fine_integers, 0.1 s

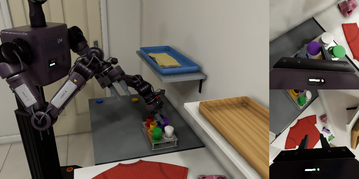R 539 -75 367, 59 2 -81, 81 3 59, 40. L 657 195 111, 61 -6 -79, -11 -99 0, 48. Base. Camera 917 -861 797, -35 84 -42, 92 38 -1
53924,-7474,36713,18303,18945,6195,4038,65655,19515,11140,29368,-1566,10140,4770,0,0,0

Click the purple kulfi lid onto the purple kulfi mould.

53917,-7473,36690,18308,18944,6203,4038,65651,19487,10833,29363,-1567,10143,4184,1,5,1
